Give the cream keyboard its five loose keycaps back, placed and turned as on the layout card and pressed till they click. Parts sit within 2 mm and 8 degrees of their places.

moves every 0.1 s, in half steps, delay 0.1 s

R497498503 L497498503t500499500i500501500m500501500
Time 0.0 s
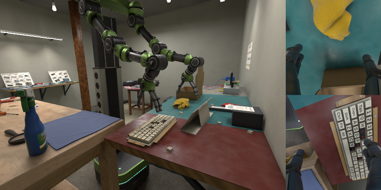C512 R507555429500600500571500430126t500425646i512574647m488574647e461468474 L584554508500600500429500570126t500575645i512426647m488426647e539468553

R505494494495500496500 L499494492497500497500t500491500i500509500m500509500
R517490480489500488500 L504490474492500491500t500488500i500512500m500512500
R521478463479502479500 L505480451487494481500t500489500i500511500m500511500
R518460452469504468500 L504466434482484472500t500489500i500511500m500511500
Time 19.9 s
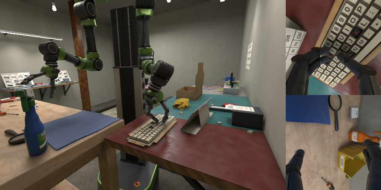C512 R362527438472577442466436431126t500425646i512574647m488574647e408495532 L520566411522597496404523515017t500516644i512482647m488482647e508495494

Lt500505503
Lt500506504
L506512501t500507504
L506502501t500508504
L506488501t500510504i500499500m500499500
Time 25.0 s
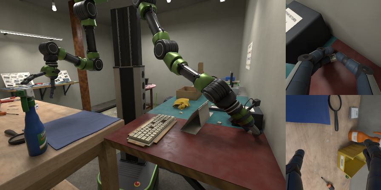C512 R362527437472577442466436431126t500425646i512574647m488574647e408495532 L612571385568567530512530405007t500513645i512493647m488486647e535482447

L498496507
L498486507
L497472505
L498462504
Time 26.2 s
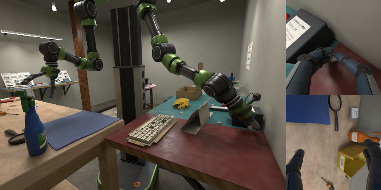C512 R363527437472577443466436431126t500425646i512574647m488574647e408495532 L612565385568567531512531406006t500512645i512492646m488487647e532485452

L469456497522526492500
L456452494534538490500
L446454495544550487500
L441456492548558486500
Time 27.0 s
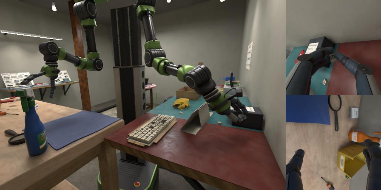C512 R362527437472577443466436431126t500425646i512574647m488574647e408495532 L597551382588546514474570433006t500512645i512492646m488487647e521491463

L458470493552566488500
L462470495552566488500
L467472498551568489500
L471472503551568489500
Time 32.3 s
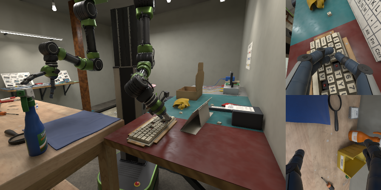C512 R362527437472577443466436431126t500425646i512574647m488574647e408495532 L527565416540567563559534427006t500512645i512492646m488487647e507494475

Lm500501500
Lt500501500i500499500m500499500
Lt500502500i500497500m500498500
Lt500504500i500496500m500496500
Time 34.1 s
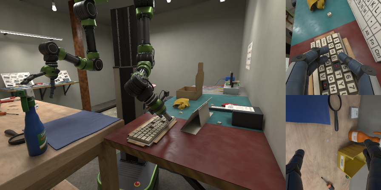C512 R362527437472577442466436431126t500425646i512574647m488574647e408495532 L527564416539567562559534427020t500519646i512483646m488482647e507494475

L497492518461490540500
L498494520456490544500
L498494520456490544500
L498496520456490544500
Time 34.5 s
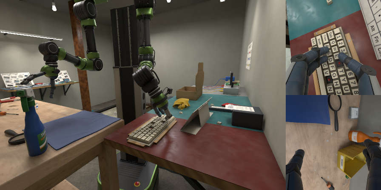C512 R362527437472577442466436431126t500425646i512574647m488574647e408495533 L526563418521585549556531423020t500519646i512483646m488482647e509495489

L497498518456490544500
L498502517458490543500
L497506513470492530500
L499512508
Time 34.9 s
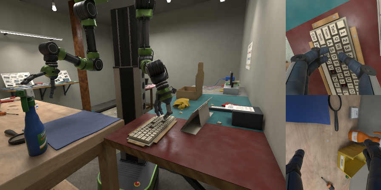C512 R362527437472577442466436431126t500425646i512574647m488574647e408495532 L525563420495596526553525419020t500519646i512483646m488482647e507494505

L500518503
L501522502
L500520503500500500500
Lt500503501
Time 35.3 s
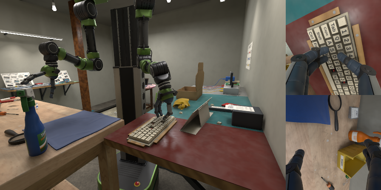C512 R362527437472577442466436431126t500425646i512574647m488574647e408495532 L524565420488598519553522418017t500516644i512483646m488482647e505493508

Lt500505502
L498512507t500507503
Lt500508503
L499508506504500499500
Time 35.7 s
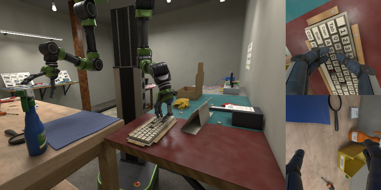C512 R362527438472577442466436431126t500425646i512574647m488574647e408495532 L525566420488598518554521418016t500515643i512483646m488482647e505493508

L500492500517504486500t500509504
L502474496531506474500t500511504i500498500m500499499
L513456500529500476500t500511504
L528444508520488483500t500504501
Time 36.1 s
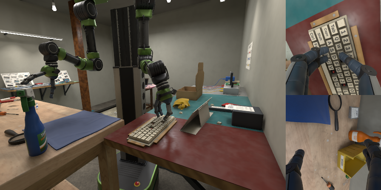C512 R362527438472577442466436431126t500425646i512574647m488574647e408495532 L525563420497596528554525419024t500523647i512482646m488482647e507494505

L557444531511466491500t500497498
L580448550511448494500t500495498
L600458570511432494500t500496498
L608468580512424493500
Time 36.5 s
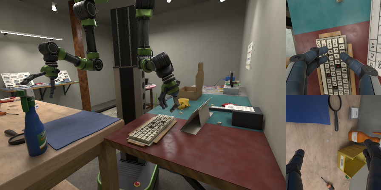C512 R362527437472577443466436431126t500425646i512574647m488574647e408495532 L533555424497594534567527431025t500523646i512481646m488481646e507494502

L610476583512420490500
L609482581512418490500t500499500
L609484581510418490500
L609486584508418491500
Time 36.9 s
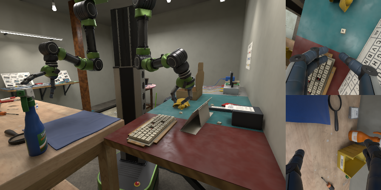C512 R362527437472577442466436431126t500425646i512574647m488574647e408495532 L553550439483592535593526476023t500520645i512481646m488481646e504495499

L613486586507418489500
L616484591507418486500
L619484596507418486500
L618484602510418487500
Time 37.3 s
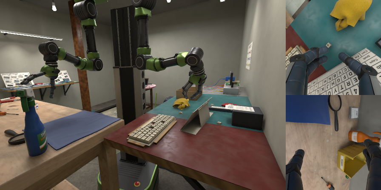C512 R362527437472577442466436431126t500425646i512574647m488574647e408495532 L572548453472592527595521525022t500520645i512481646m488481646e506495492

L620488604508418488500
L621496602508418488500
L623512595504418489500
L625526588502418490500
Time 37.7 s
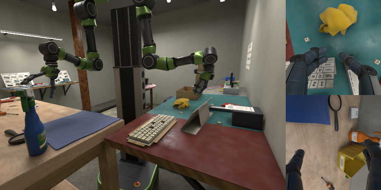C512 R362527437472577442466436431126t500425646i512574647m488574647e408495532 L592546470467593515572514567022t500520645i512481646m488481646e517495485

L622536581501420489500
L615542573501424489500
L598546565498434488500
L577546553498446491500
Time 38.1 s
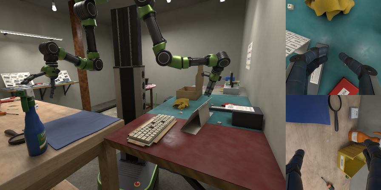C512 R363527437472577442466436431126t500425646i512574647m488574647e408495532 L613553483469595500534511593022t500520645i512481646m488481646e538491483

L552542538499462493500
L530536524501476494500
L513522513
hold
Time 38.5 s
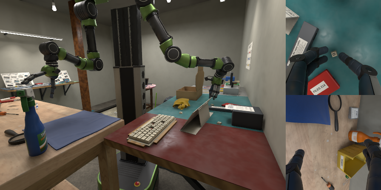C512 R363527437472577442466436431126t500425646i512574647m488574647e408495532 L622560489473596493513511599022t500520645i512481646m488481646e551485485

hold
L498500501
hold
hold
L499524498t500499500i500502500m500502500
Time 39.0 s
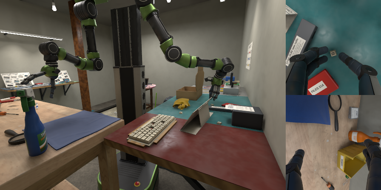C512 R363527437472577442466436431126t500425646i512574647m488574647e408495532 L623561489473596493512511599022t500520645i512481646m488481646e552485485

L499548496t500498499i500501500m500501500
L498556494t500499500i500502500m500502500
L500544497t500498500i500501500
L500528500
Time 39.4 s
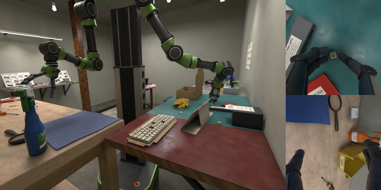C512 R363527437472577442466436431126t500425646i512574647m488574647e408495532 L623567488473596493512511599020t500519645i512482646m488482646e555483484

L498516501t500499500
L498508501t500501500
hold
Lt500502501
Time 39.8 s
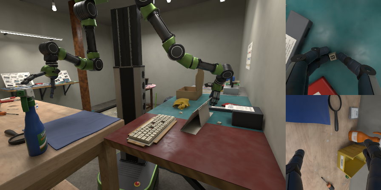C512 R362527437472577442466436431126t500425646i512574647m488574647e408495532 L623571488474596493512511599017t500517645i512482646m488483646e557482484

hold
Lt500499501i500503500m500503500
Lt500498501i500504500m500504500
Lt500497501
Lt500497501i500504501m500504501
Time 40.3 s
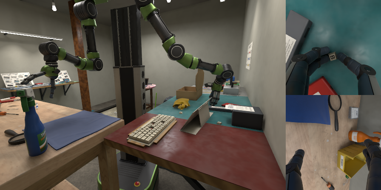C512 R362527437472577442466436431126t500425646i512574647m488574647e408495532 L623571489474596493512510599015t500516645i512484646m488485646e557482484

Lt500496500i500504500m500504500
Lt500496500i500504500m500504500
Lt500501500i500505500m500501500
Lt500501500i500505500
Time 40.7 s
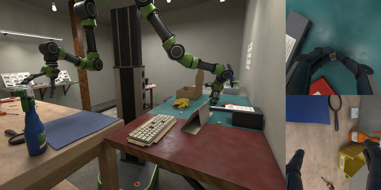C512 R362527438472577442466436431126t500425646i512574647m488574647e408495532 L623571488474596493512511599008t500513645i512489646m488488647e557482484

Li500505500
Li500501500
L497504500t500499500m500501500
L497498500
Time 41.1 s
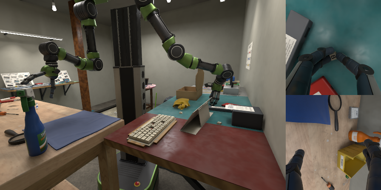C512 R362527437472577442466436431126t500425646i512574647m488574647e408495532 L623571488474596493512511599006t500514645i512493647m488488646e557482484

L497488500
L497474500t500498500
L498462501i500501499m500502499
L497468503
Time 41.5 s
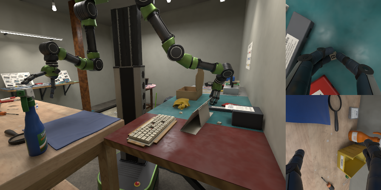C512 R363527437472577443466436431126t500425646i512574647m488574647e408495532 L623569488474596493512511599007t500514645i512492647m488488647e555483484

Lm500503499
hold
hold
hold
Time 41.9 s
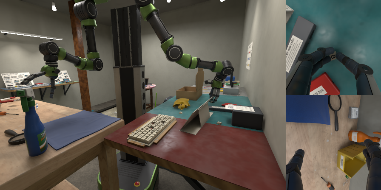C512 R362527437472577442466436431126t500425646i512574647m488574647e408495532 L623566488473596493512511599006t500513645i512494646m488488647e554484484

hold
L497480497500502500500
L492460491500508500500
L477434475504522502500
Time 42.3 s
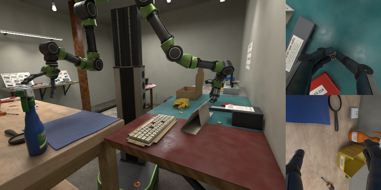C512 R363527437472577442466436431126t500425646i512574647m488574647e408495532 L623564488473596493513511599006t500513645i512494646m488488647e554484484

L458420459505536503500
L435410440509552505500
L413408426509562505500
L394416419509570508500
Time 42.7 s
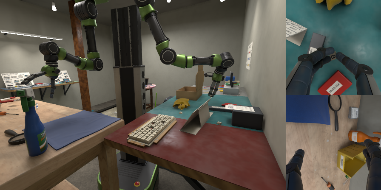C512 R363527437472577443466436431126t500425646i512574647m488574647e408495532 L616551480472596503534508594006t500513645i512494646m488488647e544489482

L383430415508574509500
L376454410505578509500
L374476407502580509500
L373502406499580508500
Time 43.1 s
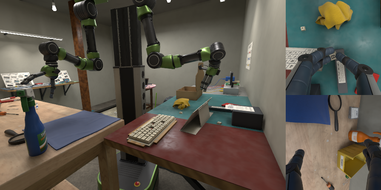C512 R362527437472577443466436431126t500425646i512574647m488574647e408495532 L596539466473594520571506570006t500513645i512494646m488488647e525494482

L373518406498580510500
L369530408496578508500
L368534412495576509500
L364536418494576508500
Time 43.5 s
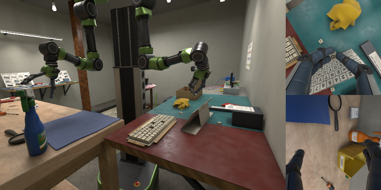C512 R362527437472577443466436431126t500425646i512574647m488574647e408495532 L574542449481593531595509530006t500513645i512494646m488488647e510495488

L362536422494576508500
L362534425494580508500
L364530423492582506500
L367528421492584506500
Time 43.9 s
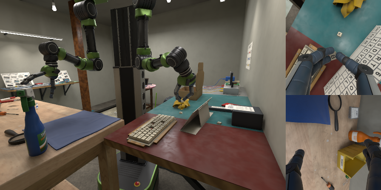C512 R362527437472577443466436431126t500425646i512574647m488574647e408495532 L551548436493594535598513484006t500513645i512493646m488488647e505495498

L369526417491584505500
L371526417491582505500
L377526423491578502500
L390526436491566502500
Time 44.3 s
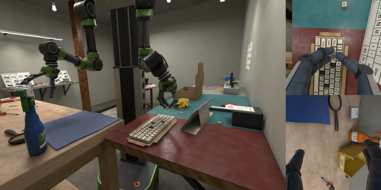C512 R362527437472577443466436431126t500425646i512574647m488574647e408495532 L529552421508595531578513439006t500513645i512493646m488488647e508495501

L405526448493554504500
L431528464494538502500
L455528477497526503500
L477522491497514503500
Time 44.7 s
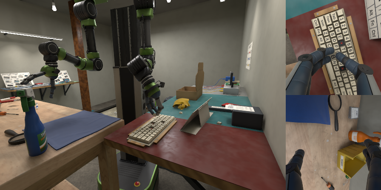C512 R362527437472577443466436431126t500425646i512574647m488574647e408495532 L514557412517596524556511418006t500513645i512493646m488488647e511495498

hold
L497504500
hold
hold
hold
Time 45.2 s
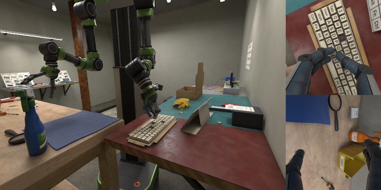C512 R362527437472577442466436431126t500425646i512574647m488574647e408495532 L512559411517596522552510415006t500513645i512493646m488488647e511495498

hold
L501512504
L499526506502500499500
L499534506
L498528504
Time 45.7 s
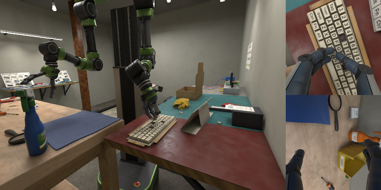C512 R362527437472577442466436431126t500425646i512574647m488574647e408495532 L512562411517596523552511415006t500513645i512493646m488488647e511495498

L500518503
L500512503
hold
Lm500501500
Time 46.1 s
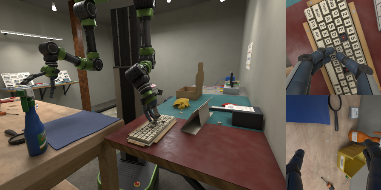C512 R362527437472577443466436431126t500425646i512574647m488574647e408495532 L512565412517596523552511415006t500513645i512493646m488488647e511495497

Lt500499500
Lt500501500i500499500m500499500
Lt500503500i500497500m500498500
Lt500504500i500496500m500496500
hold
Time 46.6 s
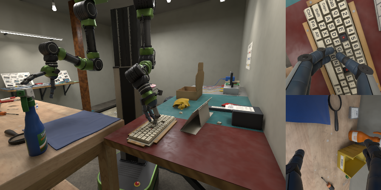C512 R362527437472577443466436431126t500425646i512574647m488574647e408495532 L512565412517596523552511415006t500514645i512493646m488488647e511495497

Lt500503500
Lt500503501
Lt500506501i500495500m500498500
L501494502t500506501i500493501m500498500
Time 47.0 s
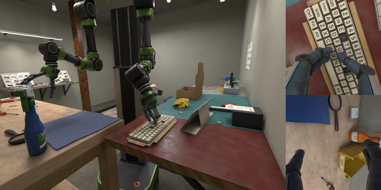C512 R362527437472577443466436431126t500425646i512574647m488574647e408495532 L512565412517596523552511415013t500516645i512490646m488484647e511495497

L501490502t500507501
L501490502
Lt500499500i500498500
Lt500497500
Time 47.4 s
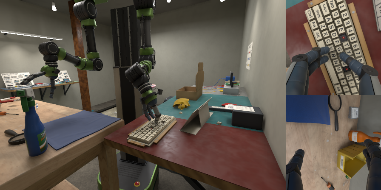C512 R362527437472577443466436431126t500425646i512574647m488574647e408495532 L512564412517596523552511415023t500523646i512483647m488482647e511495497

Li500499500
hold
L500498503500500503500
L495496507497498515500
L493492514494494531500
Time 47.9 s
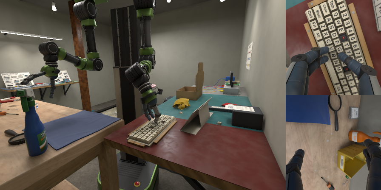C512 R362527437472577442466436431126t500425646i512574647m488574647e408495532 L512564412517596523552511415020t500520646i512482646m488482647e511495497

L491494518492490543500
L490496519493488545500
L493506514496490532500
L495512507
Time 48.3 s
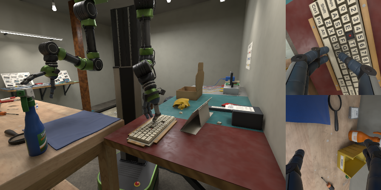C512 R362527437472577442466436431126t500425646i512574647m488574647e408495532 L510563414495598520553519417020t500520646i512482646m488482647e510494503

L498520504
L500522500
L500520503t500501500
L498516504501500502500
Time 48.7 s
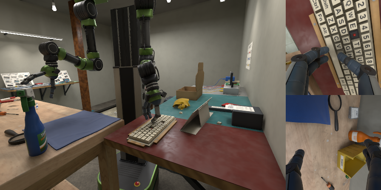C512 R362527437472577442466436431126t500425646i512574647m488574647e408495532 L509565414488598518553522418018t500517645i512482646m488482647e510494504

L498514507t500505502
hold
Lt500506503
L498512507t500507503
L498502507t500508504
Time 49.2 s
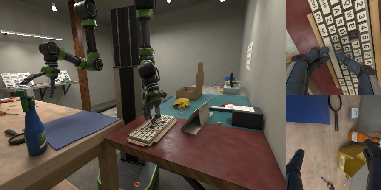C512 R362527438472577442466436431126t500425646i512574647m488574647e408495532 L510566414488598518553521418016t500515643i512482646m488482647e510494503

L498488507t500510504i500499500m500499500
L505468503503494500500t500510504
L520448496503484500500t500509502
L545432489503466503500t500501500i500499500
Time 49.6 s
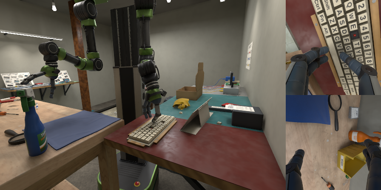C512 R362527437472577443466436431126t500425646i512574647m488574647e408495532 L510563414488598518555522419026t500524647i512482647m488482647e510494504

L568426485503448503500t500496498
L588430481504432505500t500495498
L600434477505422503500t500496499
L608442470505418503500
